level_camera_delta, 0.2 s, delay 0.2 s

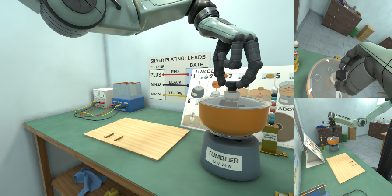R 217 36 405, 0 100 0, 47 0 -88, 36, tips 19 28 149, 30 83 150, 8 84 150, -14 48 80. Camera 272, -1 18 98, 100 4 0

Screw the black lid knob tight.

R500486500500500500512t500493500i500508500m500507499r500500500
